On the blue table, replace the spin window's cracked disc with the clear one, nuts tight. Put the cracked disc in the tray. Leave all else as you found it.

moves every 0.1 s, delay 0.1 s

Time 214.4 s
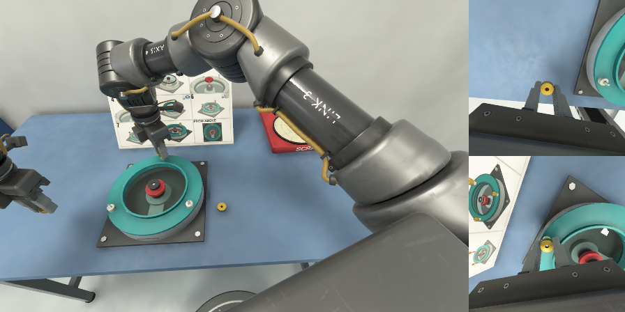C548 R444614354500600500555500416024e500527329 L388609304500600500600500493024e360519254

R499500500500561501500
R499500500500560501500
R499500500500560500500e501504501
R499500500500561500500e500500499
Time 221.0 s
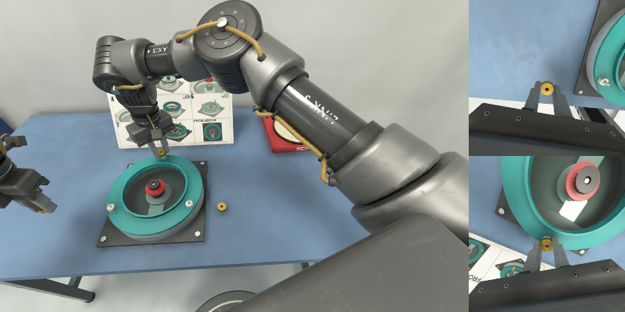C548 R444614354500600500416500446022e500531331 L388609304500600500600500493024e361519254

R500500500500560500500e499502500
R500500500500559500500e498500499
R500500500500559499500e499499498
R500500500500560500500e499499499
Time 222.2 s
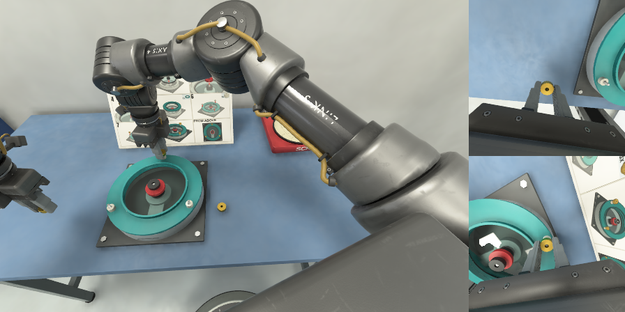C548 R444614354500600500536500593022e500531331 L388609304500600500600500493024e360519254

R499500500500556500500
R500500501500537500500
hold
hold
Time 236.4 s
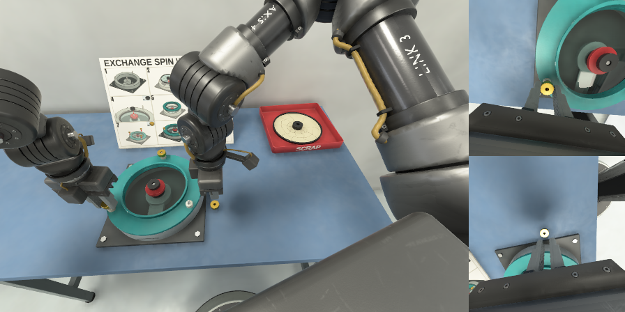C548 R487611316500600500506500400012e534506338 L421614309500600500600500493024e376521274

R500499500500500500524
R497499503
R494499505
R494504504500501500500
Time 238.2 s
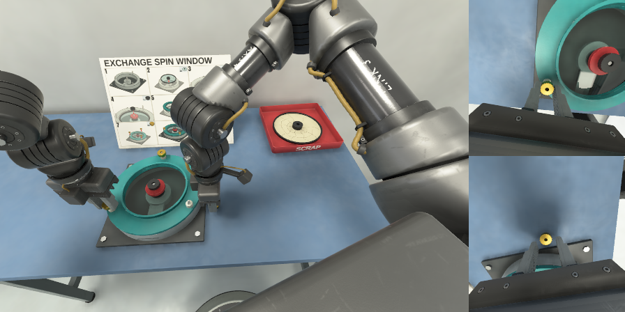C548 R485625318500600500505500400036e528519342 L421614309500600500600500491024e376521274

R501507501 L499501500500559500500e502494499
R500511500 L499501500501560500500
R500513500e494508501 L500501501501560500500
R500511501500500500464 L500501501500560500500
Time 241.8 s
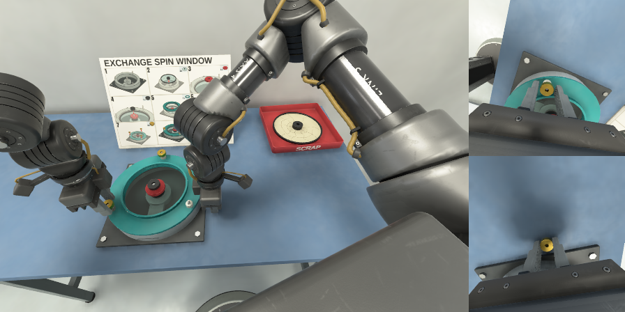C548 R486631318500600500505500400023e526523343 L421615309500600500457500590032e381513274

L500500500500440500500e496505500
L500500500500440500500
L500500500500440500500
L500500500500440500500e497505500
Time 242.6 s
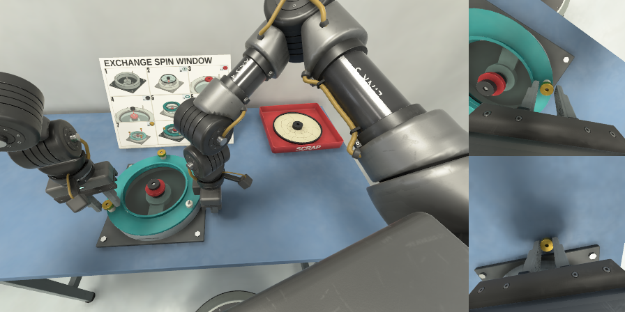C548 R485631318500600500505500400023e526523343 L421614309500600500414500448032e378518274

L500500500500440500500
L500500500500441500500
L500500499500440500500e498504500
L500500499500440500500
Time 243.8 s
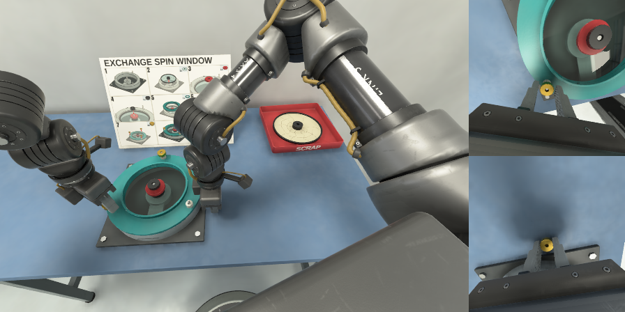C548 R486631318500600500505500400023e526523343 L421614309500600500588500453032e375523275

hold
hold
hold
hold
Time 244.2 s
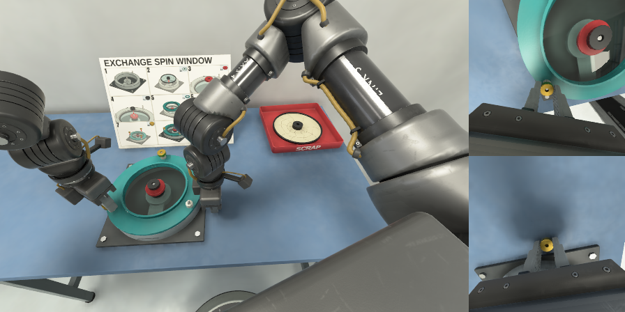C548 R485631318500600500505500400023e526523343 L421614309500600500588500453023e375523275

hold
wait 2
R500493500 L500500500500523500500e501494499
R500485500 L500500500500547500500
R500474500 L500500500501559500500
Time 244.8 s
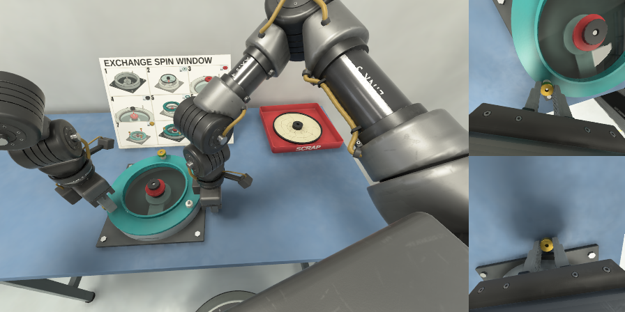C548 R485628318500600500505500400023e527521343 L421614309500600500570500429023e376522275

R500467500 L500500500501560500500
R500464500 L500500500501560500500e503493499
R500466500 L500500500500560500500
R500472500500499499500 L500500500500560500500
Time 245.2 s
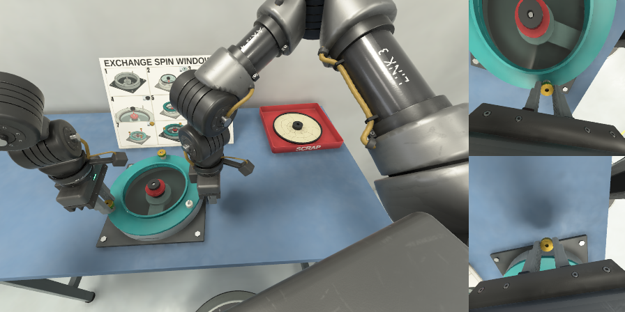C548 R486615318500600500505500400023e532510340 L421614309500600500495500400023e377520274

R499478500500496499500 L500500500501560500500
R495484498500484500500e500486492 L500500500501560500500e504492499
R491489496500471500500e495489492 L500500500501560500500
R488493495500458500500e490492492 L500500500500560500500
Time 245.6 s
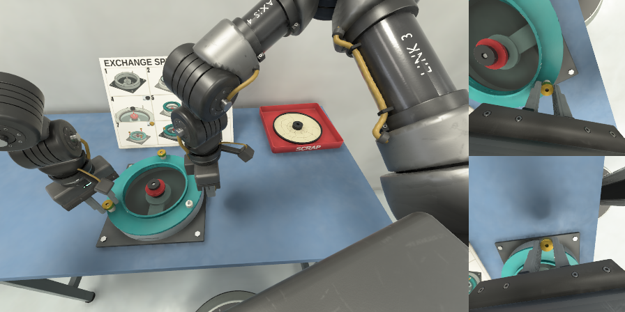C548 R484607317500600501526501403023e532504337 L421614309500600500422500437023e378517274

R487497494499451500500e488495492 L500500500500560500500
R486499495500448500500e486496492 L500500500500559500500
R486500495500447500500e486497492 L500500500501560500500
R486501494500447500500e485497492 L500500500501560500500
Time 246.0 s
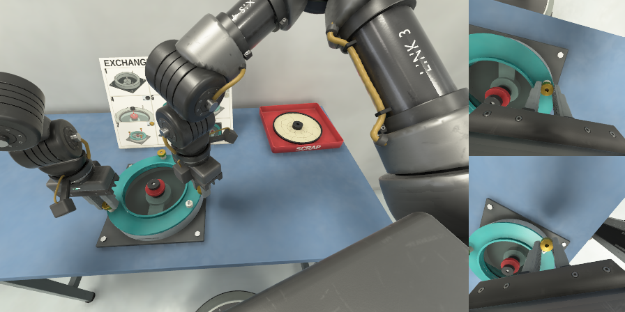C548 R478607315500600500583500444023e527502333 L421614309500600500401500517023e379515274

R486502494500447500500e486498493 L500500500500559500500
R486503494500447501500e485499492 L500500499500559500500
R487505494500449500500e486500493 L500500500500560500500
R490506496500459500500e487501494 L500500500500560500500
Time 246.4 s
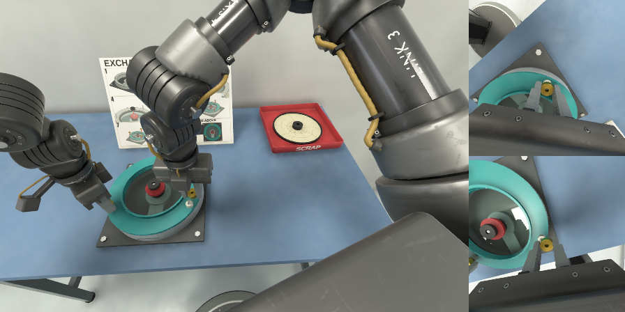C548 R473608313500600500599500514023e521502330 L421614309500600500446500584022e381512274

R493506496500470500500 L500500500501560500500
R496504499500484500500 L500500500501560500500
L500500500501560500500
L500500500501560500500
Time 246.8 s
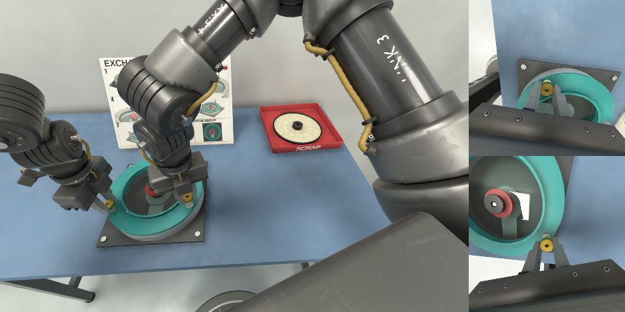C548 R471610312500600500591500541023e518503329 L421615309500600500526500597022e382511274

L500500500501557500510e505493499
L500499500500536500509
L500499500500515500500
hold
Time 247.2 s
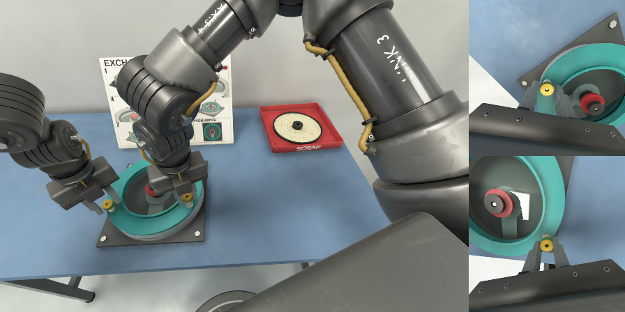C548 R471610312500600500591500541023e518502329 L421614309500600500572500570031e384509274

L500500500501496500500
L500500500500477500500
L500500500500455500500
L500500500500442500500
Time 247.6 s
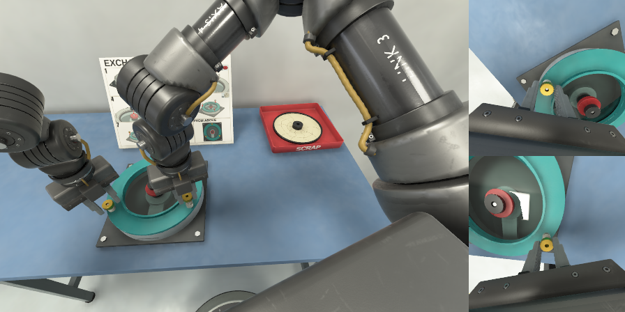C548 R471610312500600500591500540023e518502329 L421614309500600500548500588031e383510274

L500500500500440500500e496505500
L500500500500441500500
R500500499 L500500500500440500500
L500500499500440500500e496505500
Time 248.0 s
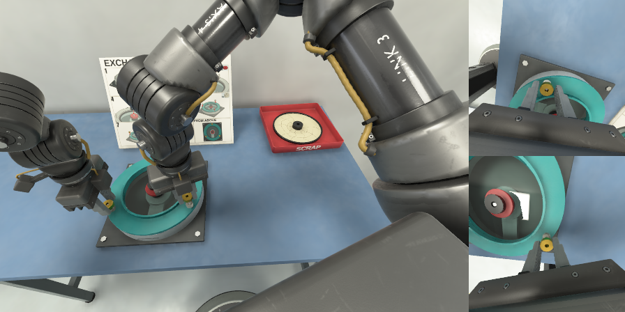C548 R471610312500600500591500540023e518502329 L421614309500600500467500594031e381512274

L500500500500440499500
L500500500500441500500
L500500500500440500500e496506500
L501500500500440500500
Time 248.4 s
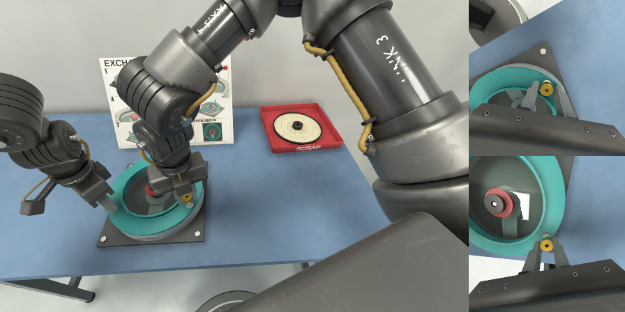C548 R471610312500600500591500540023e518503329 L421614309500600500408500538031e379515274

L501500500500440500500
L500500500499440500500e498505501
L500500500499441500500
L500500500500441500500
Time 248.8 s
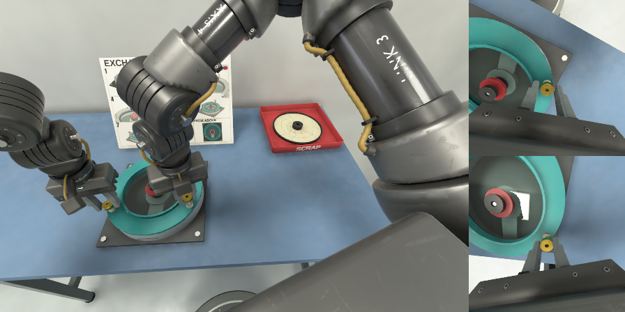C548 R471610312500600500591500540023e518503329 L421614309500600500410500457031e378517274

L500500500500440500500e497505500
L500500499500440500500
L500500499500441500500
L500500500500440500500e497505500
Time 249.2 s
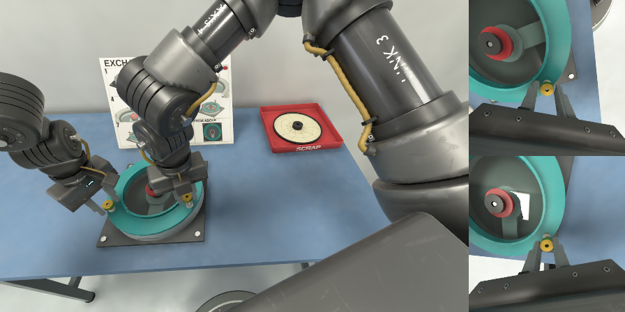C548 R471610312500600500591500540023e518503329 L421615309500600500472500404031e377520274

L500500500499441500500
L500500500499441500500
L501500500500444500469e498504500
L500500500500463500500
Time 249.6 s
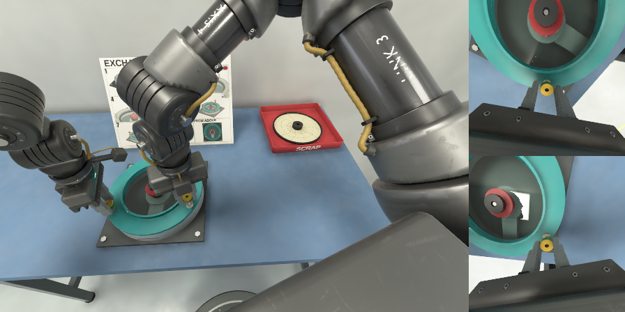C548 R471610312500600500591500540023e518503329 L421615309500600500551500414031e376522274

L500499500500485500500
hold
L500499500500504500500
L500499500500523500500
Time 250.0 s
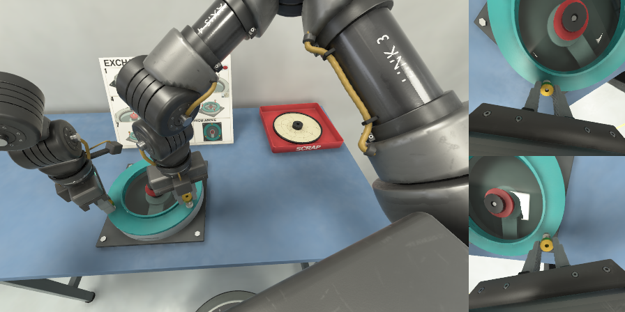C548 R471610312500600500591500540023e518502329 L421614309500600500561500420024e376522274

L500499500500545500500
L500499500500557500500e501494499
L500499500500559500500
L500499500500560500500e503492499
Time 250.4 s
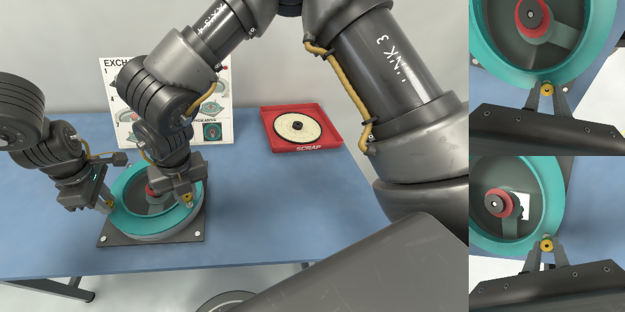C548 R471610312500600500591500540023e518503329 L421615309500600500494500400024e377520274

L500499500500560500500
L500499500501560500500
L500499500501560500500e503493499
L500499500501559500500
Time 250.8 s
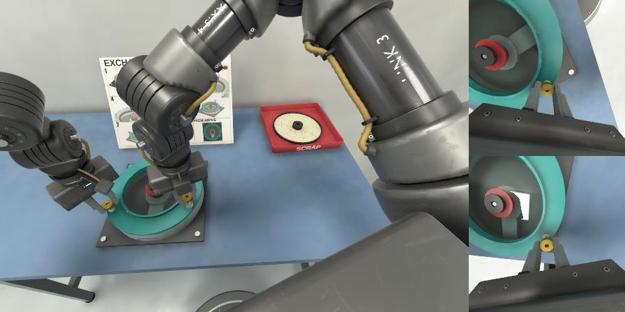C548 R471610312500600500591500540023e518502329 L421615309500600500422500437024e378518274

L500499500501560500500
L500499500501559500500e503494499
L500499500500560500500
L500499500500560500500
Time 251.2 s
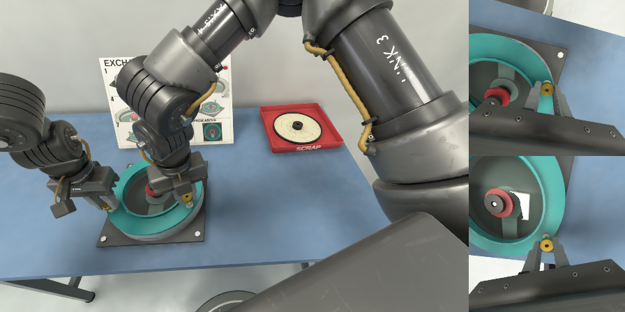C548 R471610312500600500591500540023e518503329 L421615309500600500401500516024e379515274

L500499500500560500500e503493499
L500499500500559500500
L500499500500559500500
L500499500500560500500e504493499
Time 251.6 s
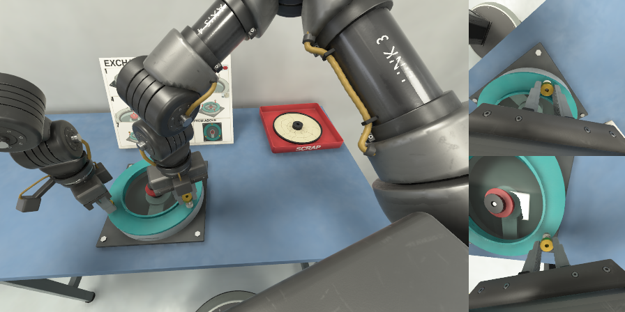C548 R471610312500600500591500540023e518503329 L421615309500600500446500584024e381513274

L500499500500560500500
L500499500500560500500
L500499500500560500500e504492499
L500499500500560500500
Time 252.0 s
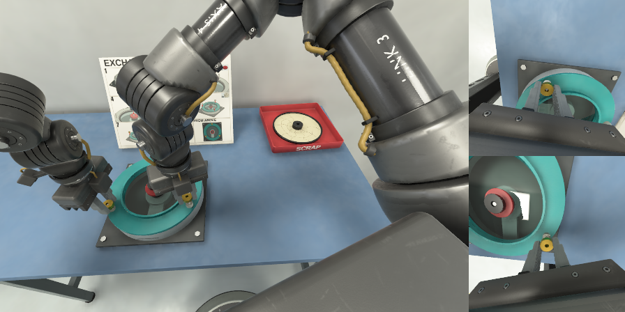C548 R471610312500600500591500540023e518502329 L421615309500600500526500597024e383511274

L500499500500557500500
L500499500500536499500
hold
L500499500500502500500
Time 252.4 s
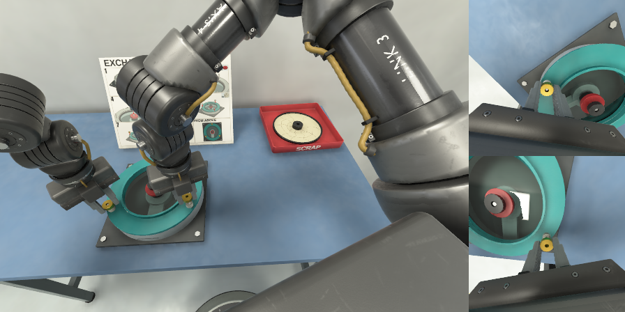C548 R471610312500600500591500540023e518502329 L421615309500600499572500570024e383510274

L500499500501500500500
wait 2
R500505500 L500499500500500500510
R500509500 L500499500500500500508
R500511500
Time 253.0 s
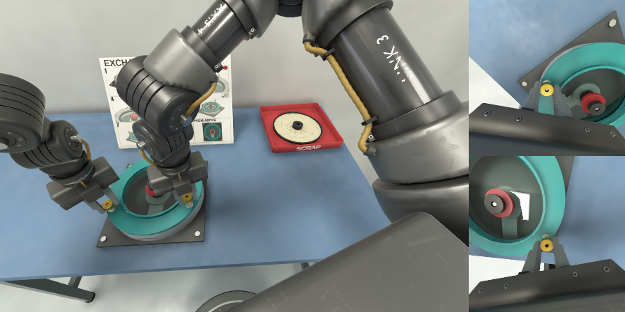C548 R471611312500600500591500540023e517504330 L421615309500600500572500570024e383510274

R500509500
R501506500
L500500500500496500500
L500501500500477500500e500500500
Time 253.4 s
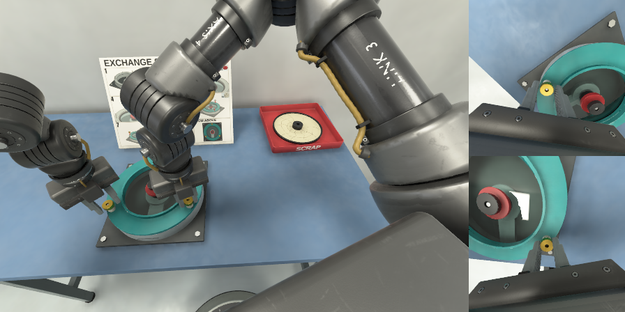C548 R471614312500600500591500540022e516506330 L421614309500600500571500570032e383510274

L500500500500456500500
L500500500500443500500
L500500500500441500500
L500500500500440500500e496505500
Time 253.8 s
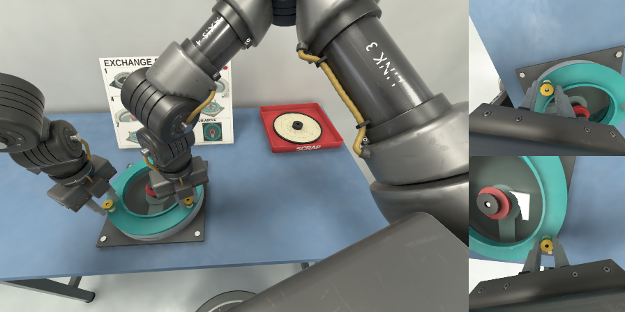C548 R471614312500600500591500540022e516505330 L421615309500600500519500598032e382512274

L501500500500440500500
L501500500500441500500
L500500500500440500500e496505500
L499499500500440500500
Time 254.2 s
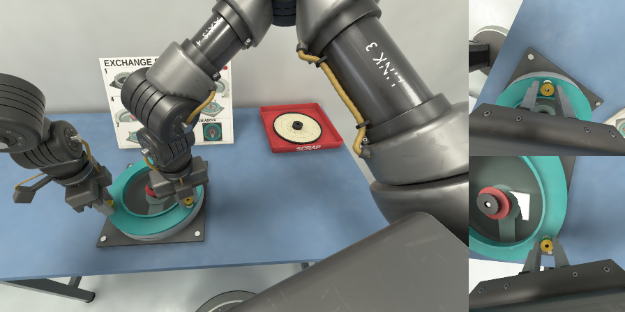C548 R471614312500600500591500540022e516506330 L421615309500600500440500580032e380514274

L500500500500440500500
L500500500500441500500e497505500
L500500500500441500500
L500500500500441500500
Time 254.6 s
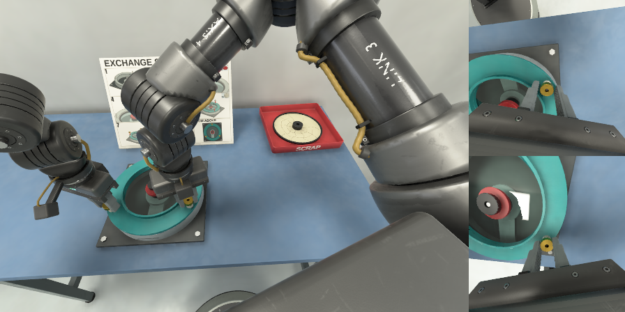C548 R471614312500600500591500540022e516506330 L421615309500600500400500508032e379516274

L500500500499440500500e496505500
L500500500499440499500
L501500501500440500500
L500500501500441500500e499505501
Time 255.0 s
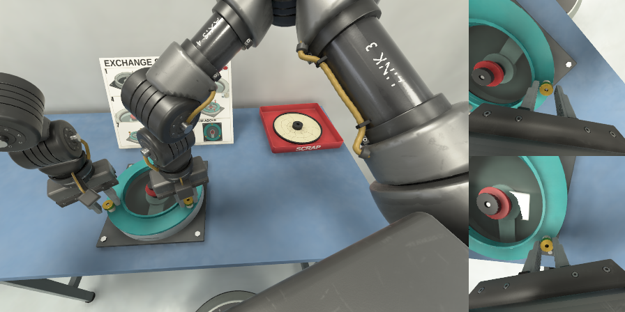C548 R471614312500600500591500540022e516506330 L421615309501600500428500431032e377519274

L500500500500440500500
L500500500500440500500
L500500500499440500500e498505501
L500500500499441500500
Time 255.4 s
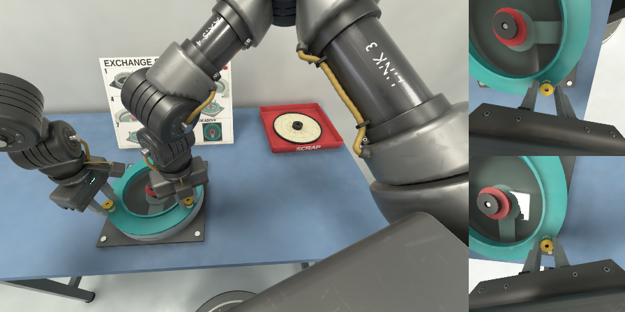C548 R471614312500600500591500540022e516506330 L421615309500600500503500400032e376521275

L500500500500441500500
L501500500500440500500e498505500
L500500500500439500500
L500500500499440500500
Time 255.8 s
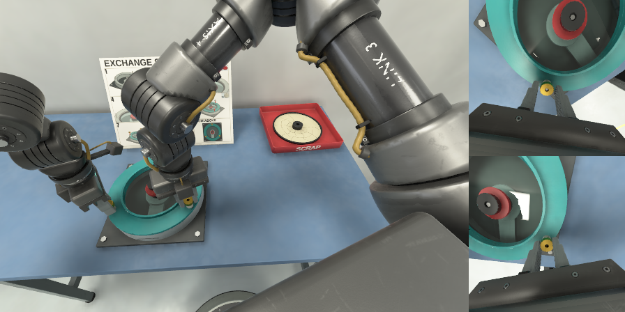C548 R471614312500600500591500540022e517506330 L421614309500600500576500435032e376523275

L500500500500445500500e497504500
L500500500500464500500
L500500500500485500500
hold
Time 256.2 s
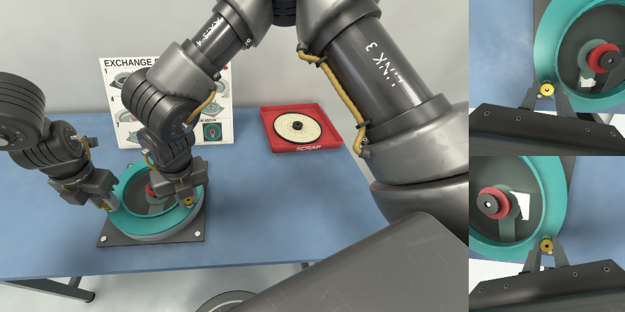C548 R471614312500600500591500540022e516506330 L421615309500600500600500493032e375524275

L500500501500500500468
hold
hold
L500500500
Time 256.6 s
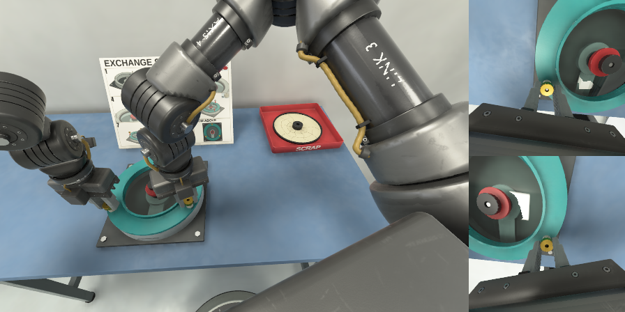C548 R471614312500600500591500540022e516506330 L421615309500600500600500493024e375524275

L500500500500504500500
L500500500500523500500
L500500500500545500500e501495499
L500500500500557500500
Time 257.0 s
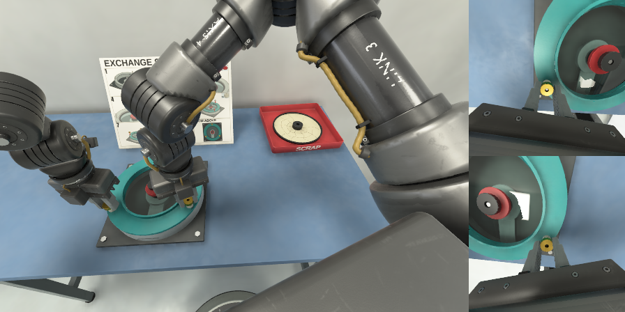C548 R471614312500600500591500540022e516506330 L421615309500600500596500473024e375524275

L500500500500559500500
L500500500500560500500e502493499
L500500500500560500500
L500500500500561500500
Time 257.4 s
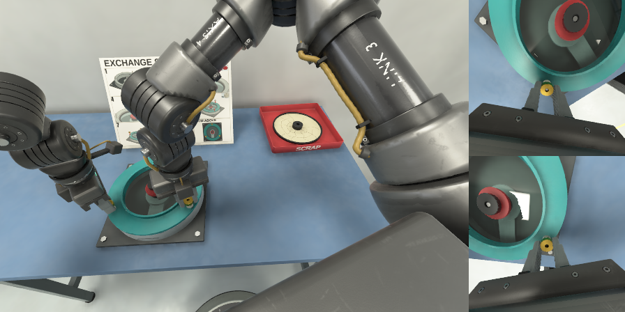C548 R471614312500600500591500540022e516506330 L421615309500600500545500411024e376521275

L500500500500560500500e502494499
L500500500501559500500
L500500500501559500500
L500500500501560500500e503493499
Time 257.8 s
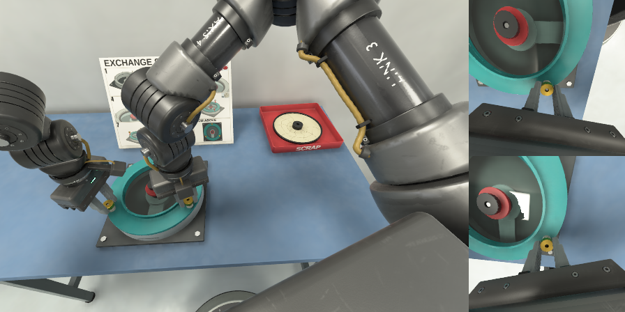C548 R471614312500600500591500540022e516506330 L421615309500600500464500407024e377519274

L500500500501559500500
L500500500501560500500
L500500500500560500500e502494499
L500500500500560500500
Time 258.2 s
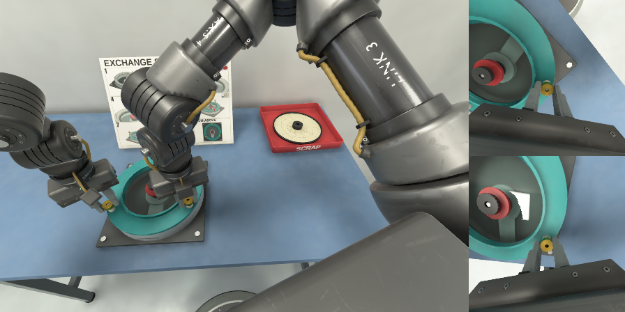C548 R471614312500600500591500540022e516506330 L421615309500600500407500464024e379517274

L500500500500560500500
L500500500500560500500e503495500
L500500500500560500500
L500500500500560500500e504492499
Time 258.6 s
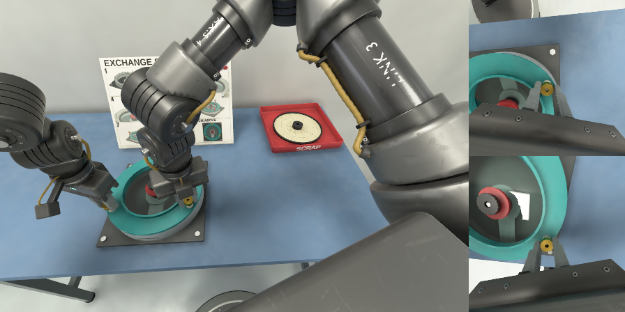C548 R471614312500600500591500540022e516506330 L421615309500600500411500546024e380515274

L500500500500560500500
L500500500500560500500
L500500500500560500500e504493500
L500500500500561500500
